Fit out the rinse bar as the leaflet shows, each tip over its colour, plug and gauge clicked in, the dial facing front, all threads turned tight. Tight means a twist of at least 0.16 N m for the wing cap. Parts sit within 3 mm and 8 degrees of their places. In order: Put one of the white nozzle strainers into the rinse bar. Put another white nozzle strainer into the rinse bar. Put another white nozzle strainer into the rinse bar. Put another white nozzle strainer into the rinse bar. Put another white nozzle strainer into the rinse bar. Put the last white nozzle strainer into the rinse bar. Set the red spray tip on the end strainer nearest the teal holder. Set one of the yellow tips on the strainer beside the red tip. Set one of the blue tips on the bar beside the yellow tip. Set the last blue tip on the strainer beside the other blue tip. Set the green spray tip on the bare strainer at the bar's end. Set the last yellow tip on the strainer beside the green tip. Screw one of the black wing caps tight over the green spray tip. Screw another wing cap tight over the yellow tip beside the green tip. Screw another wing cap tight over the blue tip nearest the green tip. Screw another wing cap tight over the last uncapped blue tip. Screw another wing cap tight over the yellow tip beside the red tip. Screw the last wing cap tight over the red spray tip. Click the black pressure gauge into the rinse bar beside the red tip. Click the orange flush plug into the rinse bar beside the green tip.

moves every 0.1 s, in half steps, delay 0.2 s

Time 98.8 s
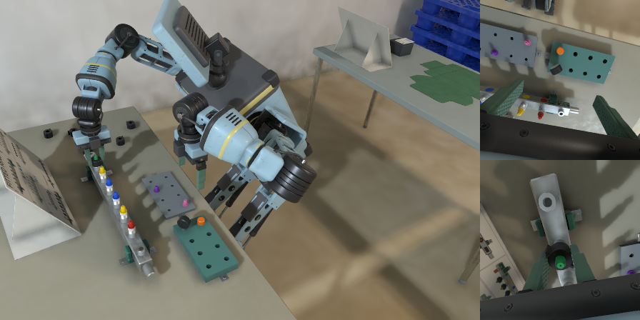C537 R391727530499600500589501545033e406643601 L479687474500600500553500415110e544659442

R502504500500452498500e464548521
R498500500500424500500
R498500500500404500500
R500498498498396500500
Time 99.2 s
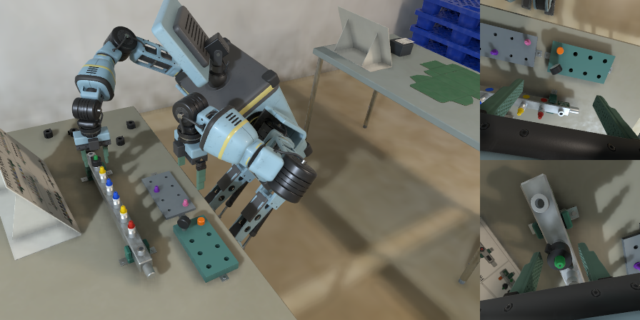C537 R392727530500600500588500547058e402648602 L479687474500600500553500415110e544659442

R500500500498394500500
R500500500498394500500
R500500500500396500500
R500500500500396500500
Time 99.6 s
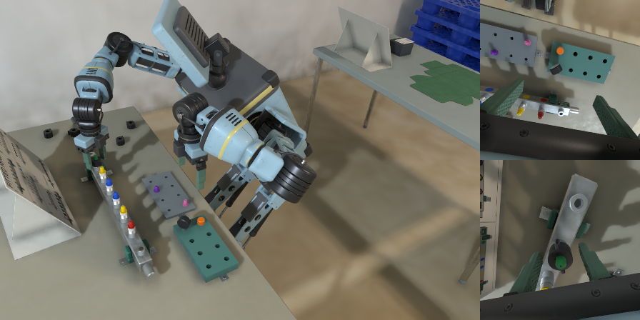C537 R392727530500600500533500594058e398654605 L479687474500600500553500415110e544659442

R500500500498394500500
R500500500498394500500e493516505
R500502500500396500500
R500500500500396500500
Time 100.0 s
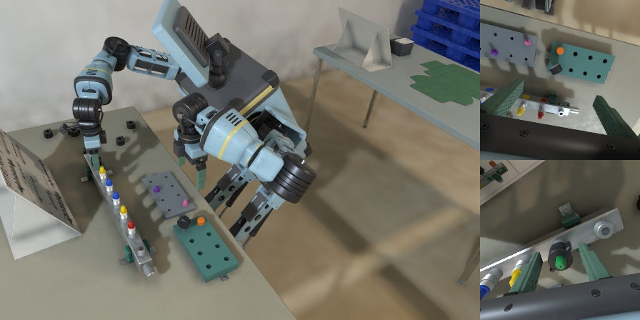C537 R392727529500600500457500590058e396658606 L479687474500600500553500415110e544659442

R500500500498394500500e495512505
R500500500498394500500
R500500500498394500500
R500502500500396500500
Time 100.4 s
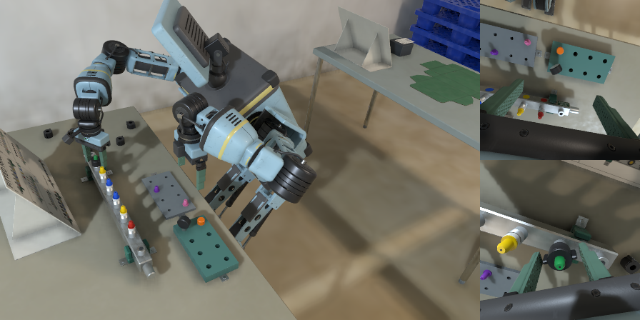C537 R392727530500600500410500543058e395662607 L479687474500600500553500415110e544659442

R500500500500396500500e496514501
R500500500500396498500
R500500500500400500469
R500500500500432500500e500502500
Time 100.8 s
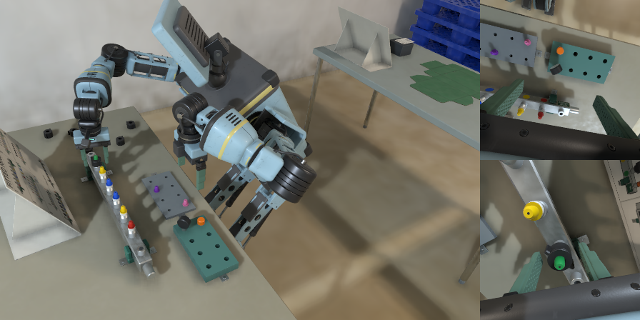C537 R392727529500600500410500457058e394665607 L479687474500600500553500415110e544659442

R500500500500470500500
R500500500
hold
hold
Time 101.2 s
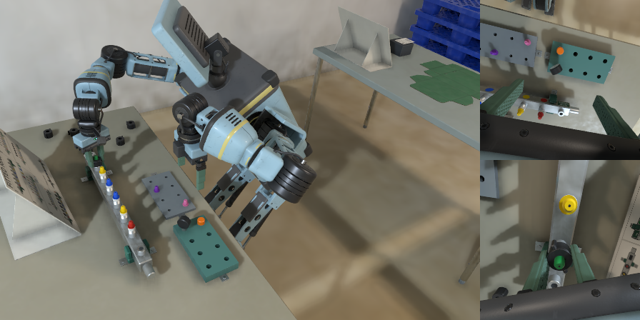C537 R392727530500600500441500419033e393666607 L479687474500600500553500415110e544659442

R500500500500546500500
R500500500500592500500
R500500500500612500500
R500500500500612500500e505480495
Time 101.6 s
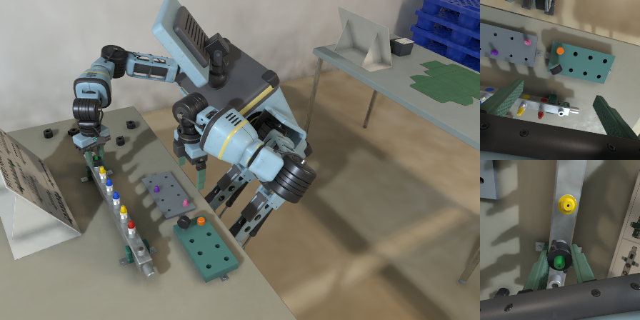C537 R392727530500600500432500427033e393666607 L479687474500600500553500415110e544659442

R500500500502612500500
R500500500502612500500
R500500500502612500500
R500500500502612500500
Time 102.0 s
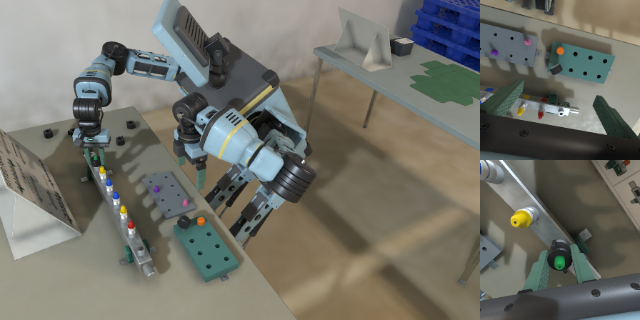C537 R392727530500600499400500490033e394663607 L479687474500600500553500415110e544659442

R500500500502612500500e509478493
R500500500502612500500
R500500500502612500500
R500500500502612500500
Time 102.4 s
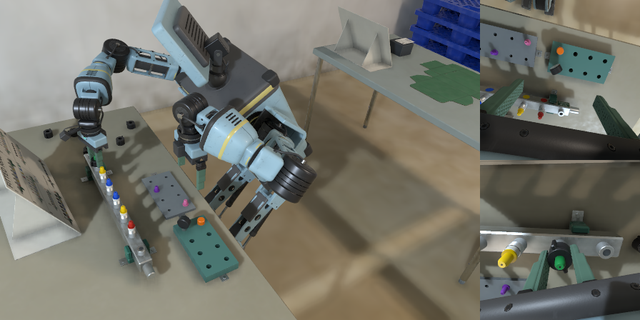C537 R392727530500600500426500567033e396659606 L479687474500600500553500415110e544659442

R500500500502612500500
R500500500502612500500
R500500500502612500500e515474488
R500500500502612500500
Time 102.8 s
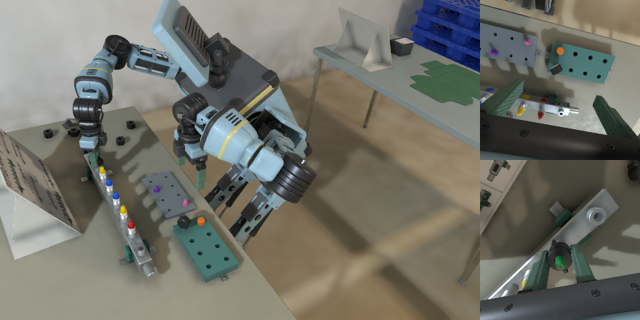C537 R392727530500600500499500600033e397656605 L479687474500600500553500415110e544659442

R500500500504612499500
R500500500504606499500
R500500500502572500500
R500500500502530500525
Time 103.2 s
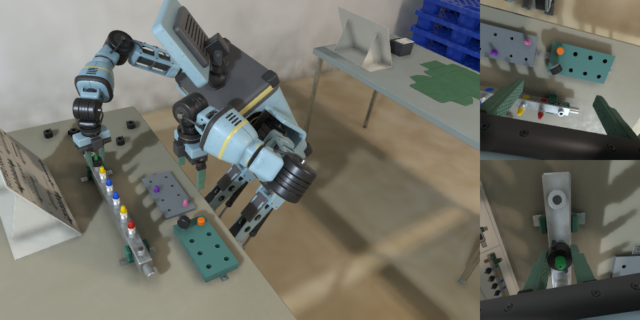C537 R392728530500600500580500560033e400650604 L479687474500600500553500415110e544659442

R500500500500484498500
R500500500500448498500
R500500500500418500500
R500500500500400500500
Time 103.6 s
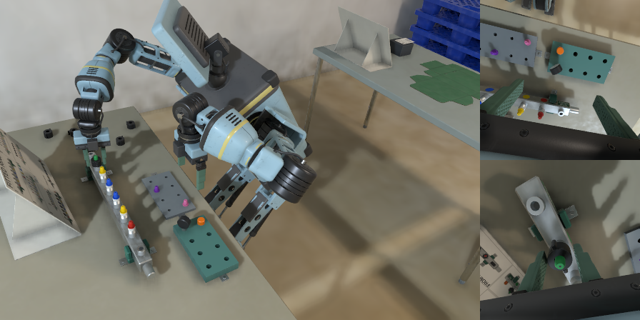C537 R392727529500600500593500537050e401649603 L479687474500600500553500415110e544659442

R500500500500392500500e489520508
R500500502498392500500
R500500500498392500500
R500502500500390500500e493516505
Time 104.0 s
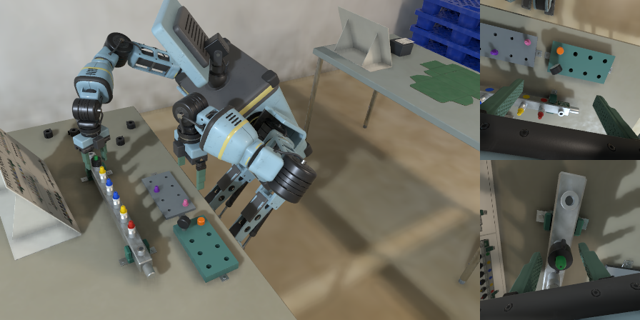C537 R392727529500600500548500587058e398654604 L479687474500600500553500415110e544659442

R500500500500390500500
R500500500498392500500
R500500500498390500500
R500500500500390500500
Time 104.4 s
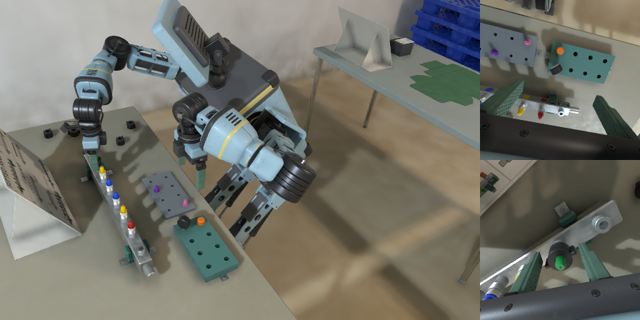C537 R392727530500600500470500595058e397657605 L479687474500600500553500415110e544659442

R500500500500390500500e496512501
R500502500498390500500
R500500500498392500500
R500500500500390500500
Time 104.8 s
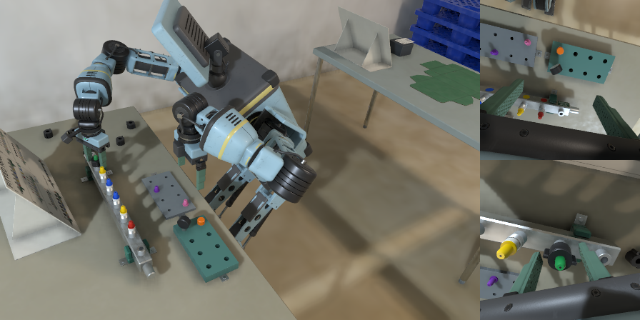C537 R392728530500600500410500543058e395661606 L479687474500600500553500415110e544659442

R500500500500390500500
R500500500500392498500e497512504
R500500502500392498500
R498500500498398500469
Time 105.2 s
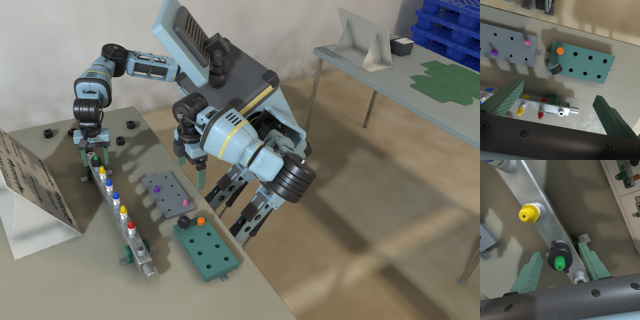C537 R392727529500600500404500474058e394665607 L479687474500600500553500415110e544659442

R500502500498434500500
R500500500500472500500
hold
R500500500
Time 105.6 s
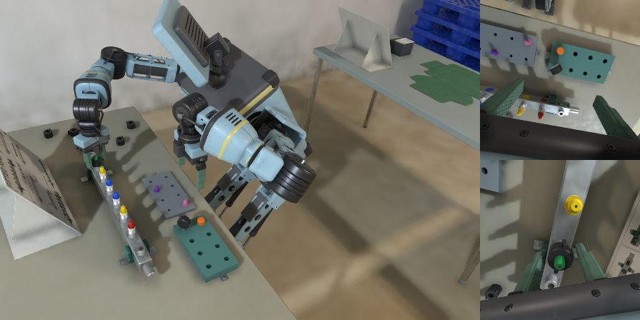C537 R392728530500600500447500415049e393668608 L479687474500600500553500415110e544659442

hold
hold
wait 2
R500500500502546500500e504488497
R500500500502592500500
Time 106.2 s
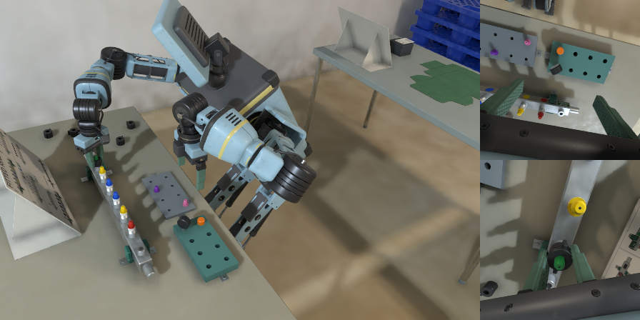C537 R392728529500600499453500412033e393668607 L479687474500600500553500415110e544659442

R500500500502610500500
R500500500502612500500
R500500500502612500500e506482497
R500500500502612500500
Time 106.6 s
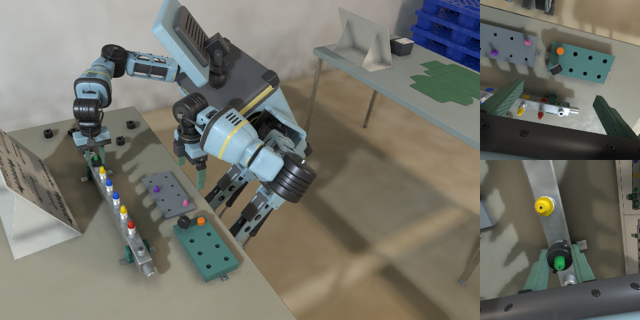C537 R392728530500600499409499458033e393666607 L479687474500600500553500415110e544659442

R500500500502610498500
R500500500502612498500e507482493
R500500500502612498500
R500500500502610498500
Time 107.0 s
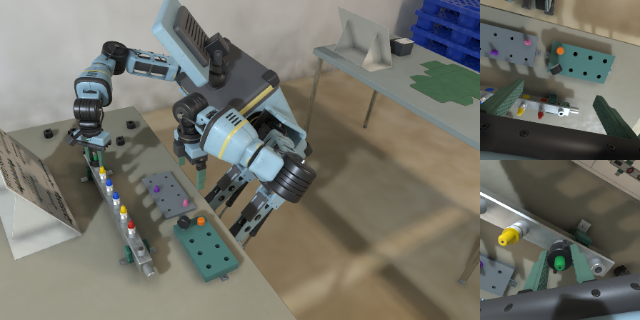C537 R392728530499600499407500538033e394662607 L479687474500600500553500415110e544659442

R500500500502610498500
R500500500502612498500
R500500500502612500500e511476492
R500500500502612500500
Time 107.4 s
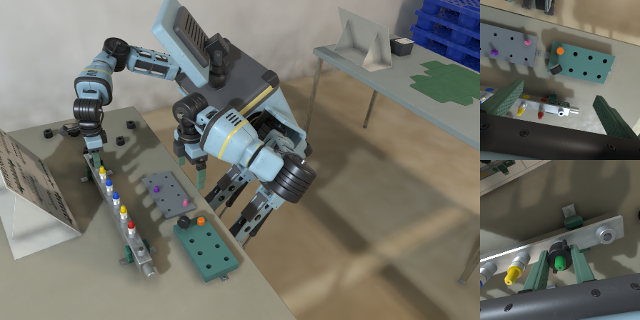C537 R392728530500600500465500594033e396659606 L479687474500600500553500415110e544659442

R500500500502612500500
R500500500502612500500
R500500500502610500500
R500500500502606500504e515476490
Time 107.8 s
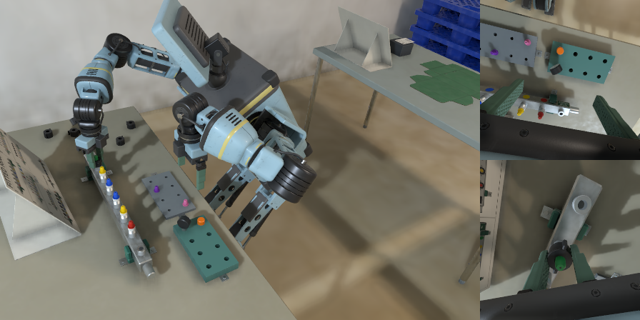C537 R392728530500600499546501589033e398654605 L479687474500600500553500415110e544659442

R500498500502566500500
R500498500502528498500
hold
R500498500500502500500
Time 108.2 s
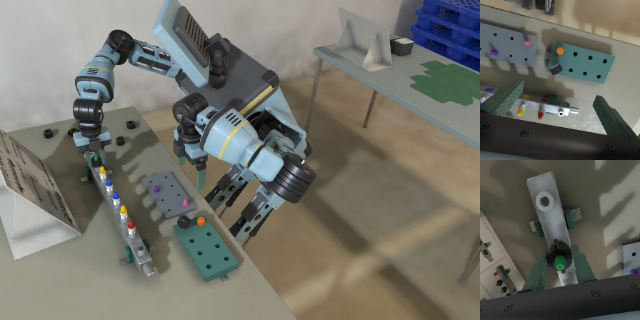C537 R392728529499600500587501550034e400650603 L479687474500600500553500415110e544659442

hold
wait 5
R500496500500500500525
hold
hold
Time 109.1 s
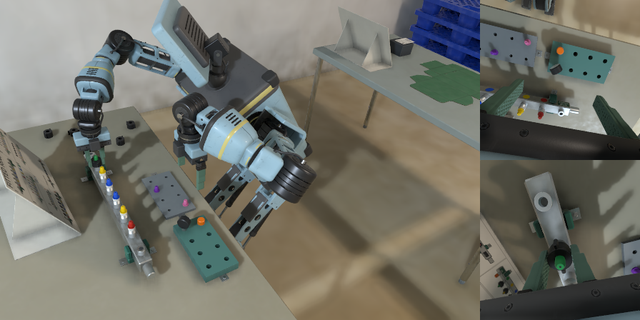C537 R392728529500600500588500548033e400650603 L479687474500600500553500415110e544659442

hold
R500490500500488500500
R500470500500464500500
R491460509500444500500
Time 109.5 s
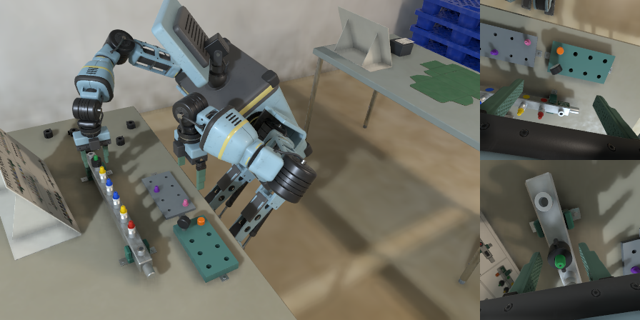C537 R392727529500600500588500548058e400650603 L479687474500600500553500415110e544659442

R475466527500434500500
R452482547500434500500
R432496565500438500500
R421508577500442500500
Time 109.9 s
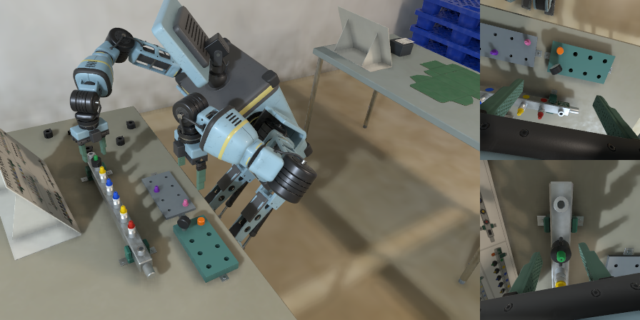C537 R389720532500600500565500576058e399650607 L479687474500600500553500415110e544659442

R418512579500444500500e482522565
R418516579500446500500e486522558
R420518579500446500500
R420520579500448500500
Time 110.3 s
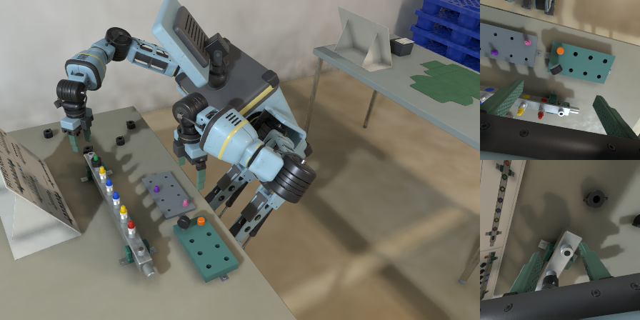C537 R373721547500600500526500596058e395654621 L479687474500600500553500415110e544659442

R418522579498450500500
R417522577498450500500
R419524577500450500500
R419526577500452502500
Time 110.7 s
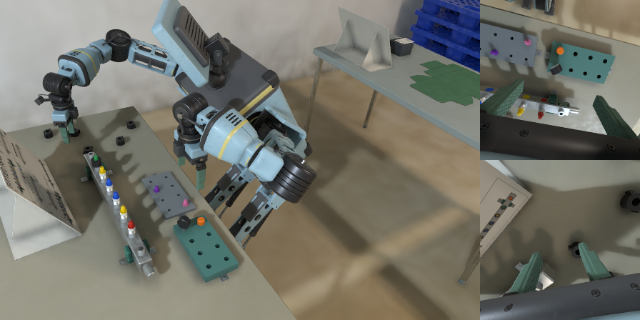C537 R355725564500600500488500599058e392661632 L479687474500600500553500415110e544659442

R419528577500454502500
R421528577500458500500e496524503
R423530575500458500500
R434532563500460502500
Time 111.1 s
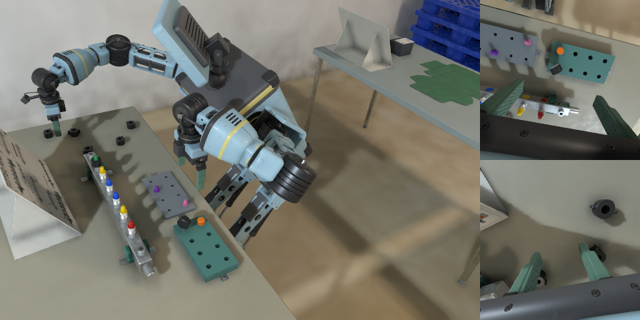C537 R338730581500600500454500589058e391668637 L479687474500600500553500415110e544659442

R450534549500462502500
R469524528500470502500
R487510512
hold
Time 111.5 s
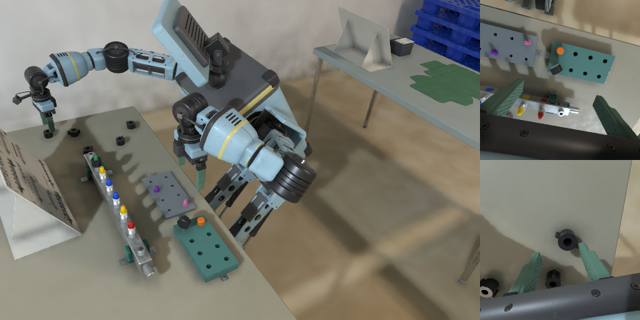C537 R323737595500600500430500572058e389675635 L479687474500600500553500415110e544659442

hold
hold
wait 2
R500502498
hold
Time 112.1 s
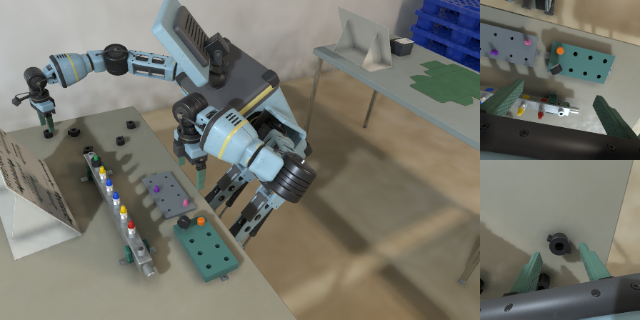C537 R322739596500600500426500567058e389676634 L479687474500600500553500415110e544659442

hold
hold
R497516496500498500500
R497532494
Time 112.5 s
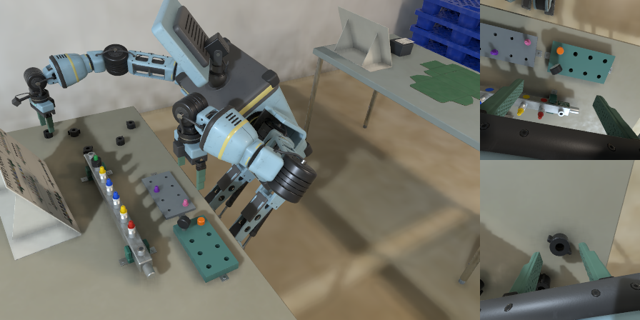C537 R322739596500600500426500567058e389676634 L479687474500600500553500415110e544659442

R499538494
R500530498
R500518500
R500510502500500500468
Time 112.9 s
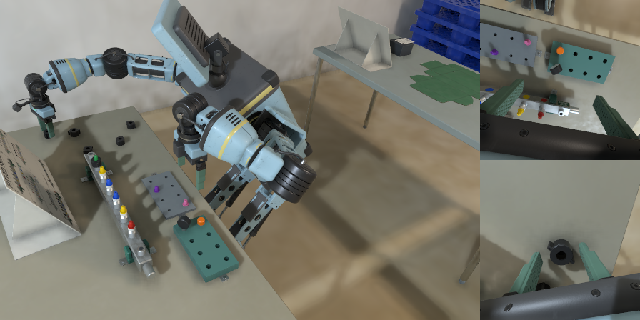C537 R321745595500600500426500567058e389679632 L479687474500600500553500415110e544659442

hold
hold
hold
hold
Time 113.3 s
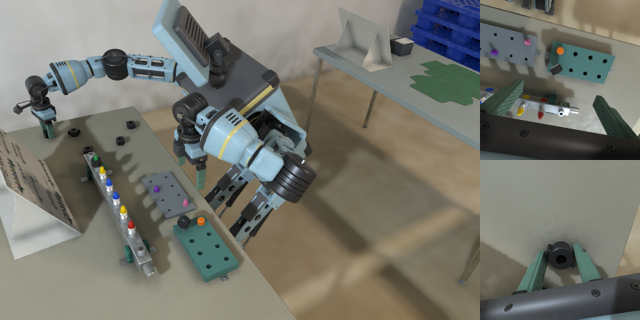C537 R322747595500600500426500567036e389681632 L479687474500600500553500415110e544659442

hold
R500496498500496500500
R503482496500472500500
R512464486498444500500
R534454465498424500500
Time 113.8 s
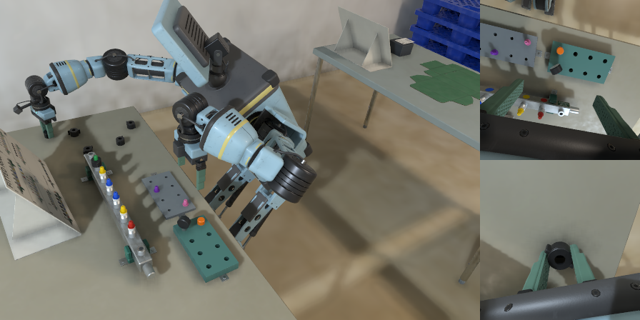C537 R321747595500600500425500566033e389680632 L479687474500600500553500415110e544659442

R555454442500412498500
R567454427500406500500
R572458422500406500500e504468497
R576460419500404498500e504466485
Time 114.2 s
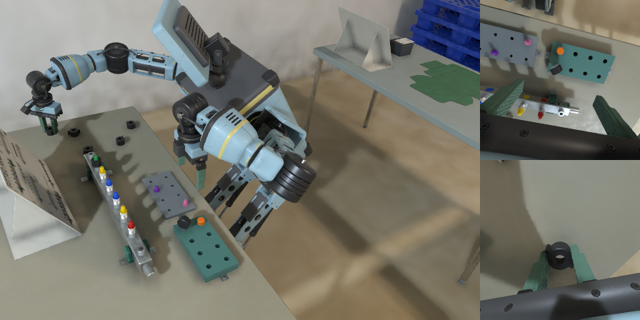C537 R330737586500600500401500511033e389675635 L479687474500600500553500415110e544659442

R576462419500406498500
R574462418498406498500
R576466419498406498500
R576466417500406498500
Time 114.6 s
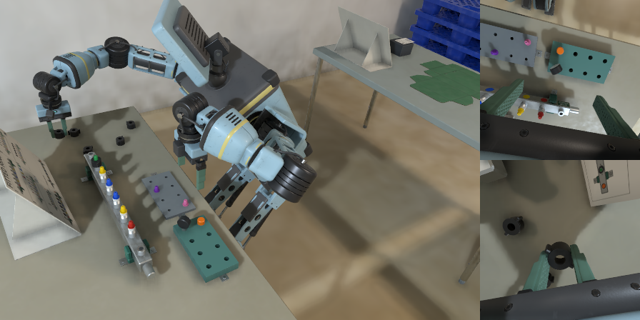C537 R346728569500600500418500443033e390668633 L479687474500600500553500415110e544659442

R576466417500406500500
R576466417498404500500e508480451
R576468417498404500500
R578468417500406500500
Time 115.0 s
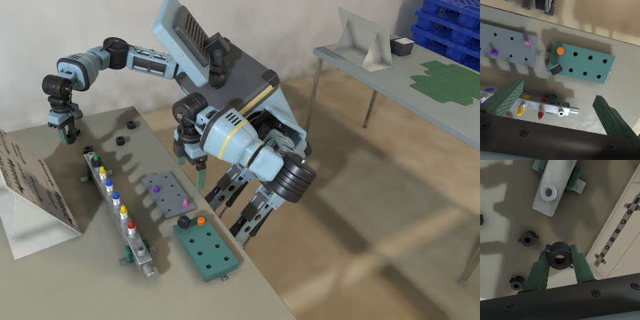C537 R363721551500600500475500403033e391666625 L479687474500600500553500415110e544659442

R578472417500406498500
R576472417500406498500
R576472417500404500500e525488426
R576474419498406500500e529486426
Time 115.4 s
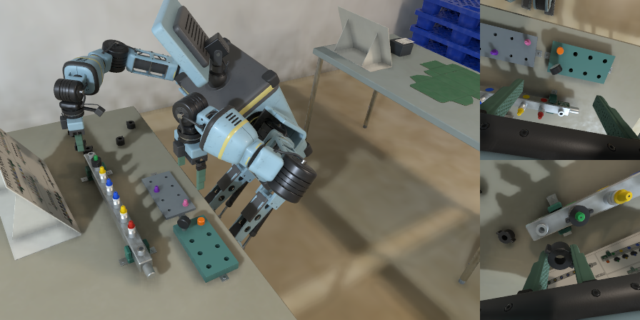C537 R380714533500600500544500410033e393663612 L479687474500600500553500415110e544659442

R574476422498408500500
R560486436498416500500
R542496452500432500500
R523500475500460500500
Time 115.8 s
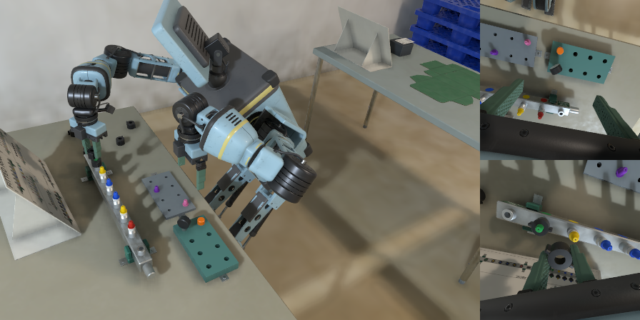C537 R397709516500600500591500459033e399661596 L479687474500600500553500415110e544659442

hold
R500500500
hold
R500504502
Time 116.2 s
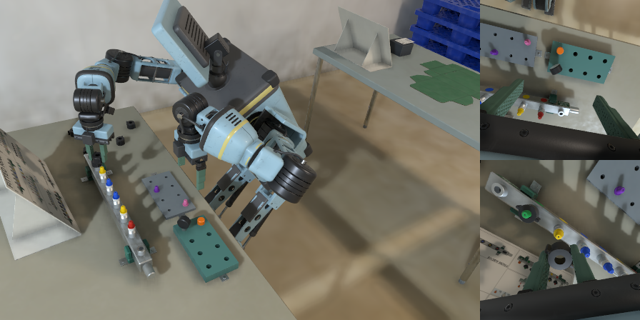C537 R401709512499600500599501483033e402662589 L479687474500600500553500415110e544659442

R502520512
R503538520
R502556516500500498500
R503562506
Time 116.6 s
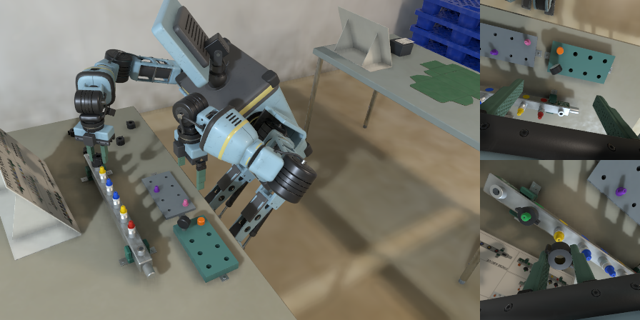C537 R401710513499600500599501483033e401662590 L479687474500600500553500415110e544659442

R500554502
R500538500
R500524500
R500516500
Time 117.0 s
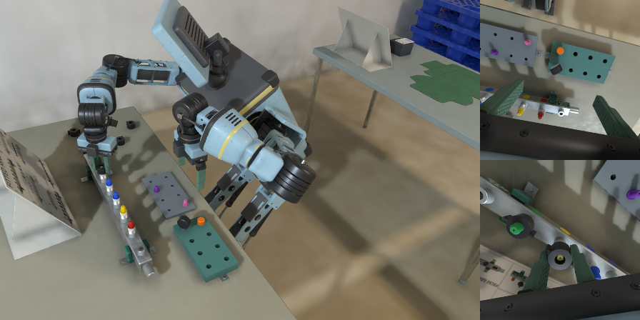C537 R401723515500600500599500483033e398668593 L479687474500600500553500415110e544659442

hold
hold
hold
hold
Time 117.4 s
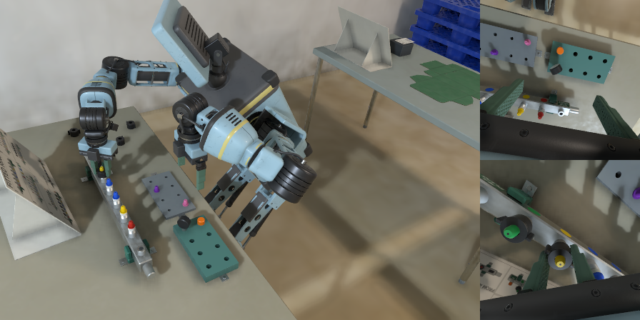C537 R401726515500600500599500483033e398670593 L479687474500600500553500415110e544659442

R500502500
R500504500500508500500
R500504500500546500500e502488502
R502504500502586500500
R502504500502606500500
R502504500500610500500
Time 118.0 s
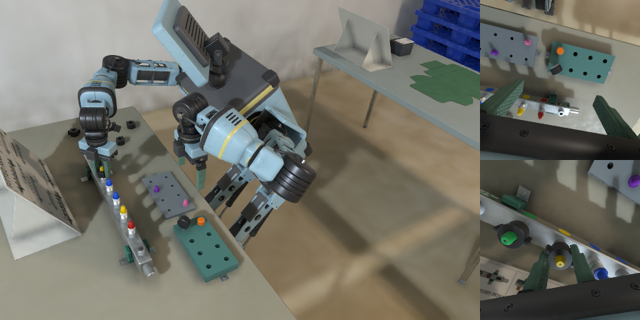C537 R401726515500600500592500461033e398669593 L479687474500600500553500415110e544659442

R500504500502610500500
R502504500502610500500e505486495
R502504500500610500500
R502504500502610500500
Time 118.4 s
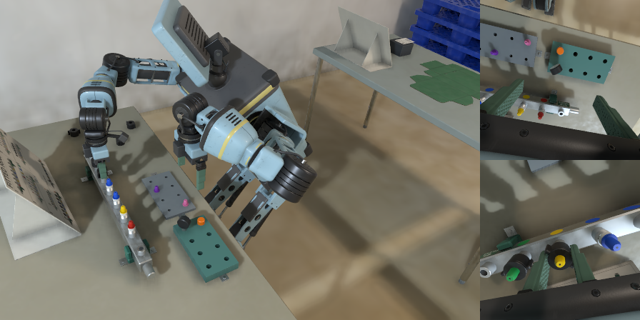C537 R401726515500600500536500407033e399667592 L479687474500600500553500415110e544659442

R500504500502610500500
R500504500502610500500e508482497
R500504500502610500500
R502504500502610500500
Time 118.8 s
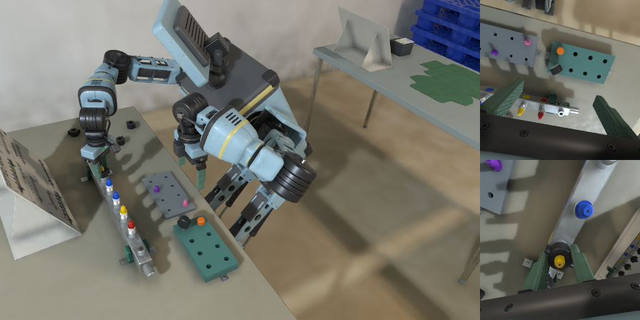C537 R401726515500600500457499410033e400664592 L479687474500600500553500415110e544659442

R502504500502610500500
R502504500502610498500
R502504500502610498500e509482495
R502504500502610498500
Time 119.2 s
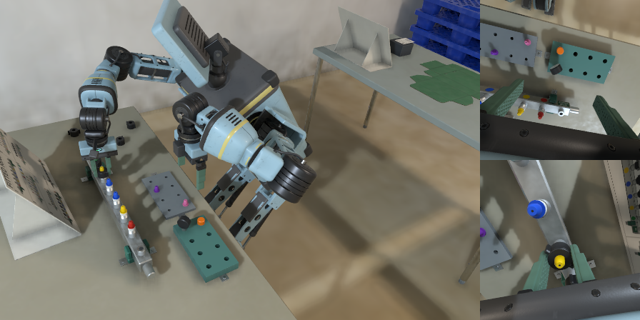C537 R401726515499600499408499460033e401661592 L479687474500600500553500415110e544659442

R502504500502610498500
R502504500502610498500
R502504500502610498500
R502504500502610500500e513480492
